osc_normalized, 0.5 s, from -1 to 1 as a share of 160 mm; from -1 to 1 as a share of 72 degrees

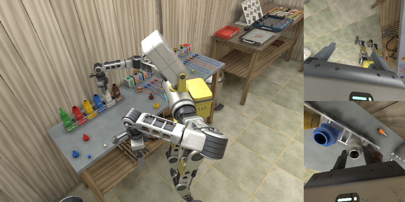R 501 -468 146, 0 0 -100, -25 -97 0, 46. L 302 317 360, 0 0 -100, 0 -100 0, 110. Base. Camera 276 849 1095, -7 -75 -65, -98 17 -9

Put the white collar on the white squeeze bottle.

[0.000, 0.000, 0.000, 0.000, 0.000, 0.000, -0.06, 0.000, 0.000, 0.000, 0.000, 0.000, 0.000, -1.00, 0.000, 0.000, 0.000]
